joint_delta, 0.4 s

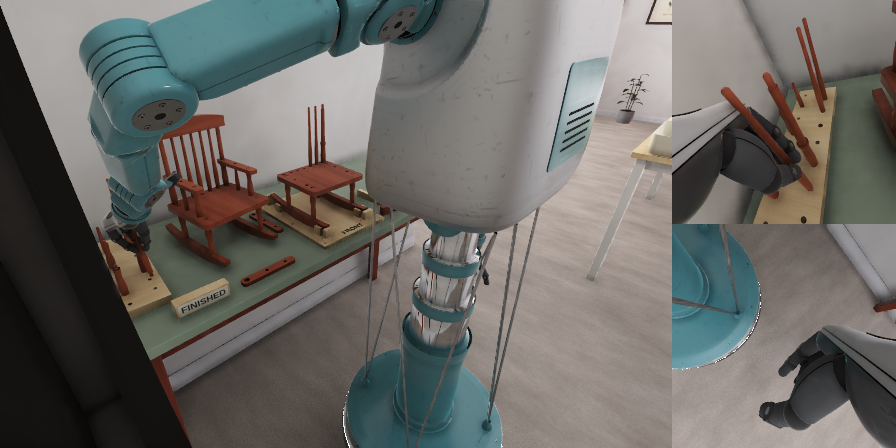R joints -9 27 -46 54 23 -31 25, 36 -299 542, -66 -6 -75, 74 7 -67, 24, tips 15 19 124, 16 74 126, 6 43 74. L joints 49 71 -88 79 23 -19 104, 467 505 833, 17 -24 -96, -82 -58 -1, 2, tips 16 -36 124, 24 -51 125, 7 -55 126. Torso joints 394. Base. Camera -310 647 1260, 63 -60 -49, -69 -73 0

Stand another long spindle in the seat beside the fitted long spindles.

R500500500500500500500501t500500501i500500500m500500501 L486605539736431387554498t501492497i499503499m500505498 B500500500
